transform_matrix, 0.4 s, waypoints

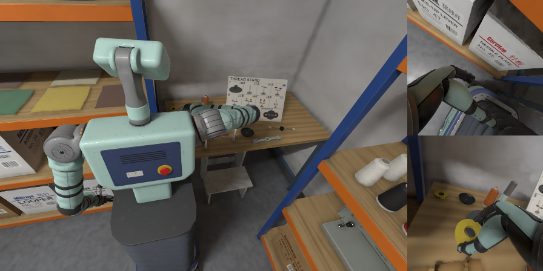R 486 -235 869, 24 34 -91, 86 -51 4, 36, tips 13 4 105, 12 69 105, 5 38 53. L 195 262 505, 6 -90 -43, -42 -42 81, 81, tips 13 10 103, 18 -89 104, 3 -89 105. Base. Camera -459 -76 1657, 68 -19 -70, -21 -98 6
right matrix: 0.453 0.859 0.240 0.486 0.791 -0.511 0.337 -0.235 0.412 0.037 -0.910 0.869; gripper: 0.036; thumb: 0.013 0.004 0.105; index: 0.012 0.069 0.105; middle: 0.005 0.038 0.053
left matrix: 0.906 -0.418 0.065 0.195 -0.128 -0.417 -0.900 0.262 0.403 0.807 -0.431 0.505; gripper: 0.081; thumb: 0.013 0.010 0.103; index: 0.018 -0.089 0.104; middle: 0.003 -0.089 0.105
base: 0.000 0.000 0.000

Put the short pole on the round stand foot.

right matrix: 0.646 0.699 0.307 0.421 0.648 -0.715 0.263 -0.309 0.403 0.029 -0.915 0.874; gripper: 0.021; thumb: 0.015 0.013 0.105; index: 0.014 0.061 0.105
left matrix: 0.905 -0.421 0.067 0.195 -0.127 -0.417 -0.900 0.262 0.407 0.805 -0.431 0.505
base: 0.000 0.000 0.001
